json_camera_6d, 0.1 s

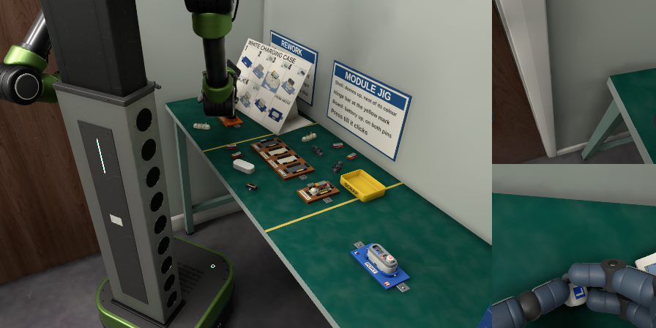R -166 -297 1756, -17 21 96, 86 -44 24, 5, tips 0 -12 128, 12 5 129, -12 15 131. L -430 -308 1555, -12 3 99, 99 -8 12, 126, tips 0 75 145, 12 -74 147, -12 -74 147. Base. Camera 1551, 1 -83 -55
{"right": {"position": [-0.166, -0.297, 1.756], "rotation": [-0.476, -0.873, 0.106, 0.864, -0.442, 0.243], "gripper": 0.005, "thumb": [0.000, -0.012, 0.128], "index": [0.012, 0.005, 0.129], "middle": [-0.012, 0.015, 0.131]}, "left": {"position": [-0.430, -0.308, 1.555], "rotation": [-0.082, -0.996, 0.023, 0.989, -0.079, 0.125], "gripper": 0.126, "thumb": [0.000, 0.075, 0.145], "index": [0.012, -0.074, 0.147], "middle": [-0.012, -0.074, 0.147]}, "base": [0.000, 0.000, 0.000]}

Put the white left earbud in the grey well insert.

{"right": {"position": [-0.148, -0.346, 1.714], "rotation": [-0.440, -0.896, 0.052, 0.888, -0.426, 0.174], "gripper": 0.000, "thumb": [0.000, -0.009, 0.127], "index": [0.012, 0.005, 0.129], "middle": [-0.012, 0.011, 0.129]}, "left": {"position": [-0.430, -0.308, 1.555], "rotation": [-0.082, -0.996, 0.023, 0.989, -0.079, 0.125], "gripper": 0.126, "thumb": [0.000, 0.075, 0.145], "index": [0.012, -0.074, 0.147], "middle": [-0.012, -0.074, 0.147]}, "base": [0.000, 0.000, 0.000]}
